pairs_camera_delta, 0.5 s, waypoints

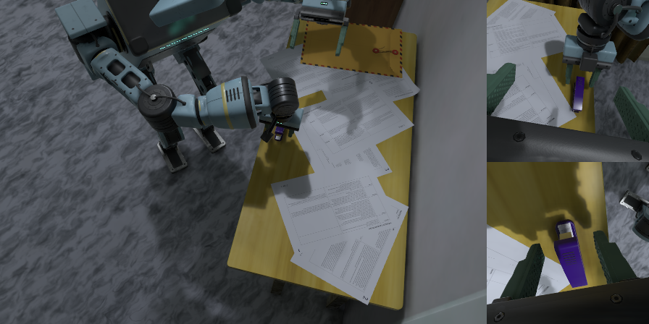R 106 -94 1137, 5 32 95, -96 -24 13, 56. L 189 -303 1021, -22 98 3, -95 -22 21, 110. Camera 986, 0 -49 -87

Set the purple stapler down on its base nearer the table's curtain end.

R: position x=+0 y=-28 z=-70 rotation rx=-0.4 ry=+0.0 rz=+0.0 grip=+15 | L: position x=+0 y=+0 z=+0
